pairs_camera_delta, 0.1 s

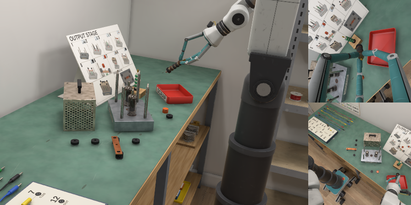R 119 -179 1537, -71 53 46, 64 76 12, 9, tips 0 -7 197, 11 8 199, -11 6 199. Base. Camera 560, 9 -93 -36

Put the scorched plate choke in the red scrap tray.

position x=+11 y=+30 z=+49 rotation rx=-0.4 ry=-0.4 rz=+9.2 grip=+16 thumb thumb_x=+0 thumb_y=+18 thumb_z=-7 index index_x=-33 index_y=-16 index_z=-16 middle middle_x=+34 middle_y=-14 middle_z=-17 | base forward=+0 left=+0 turn_left=+0.0
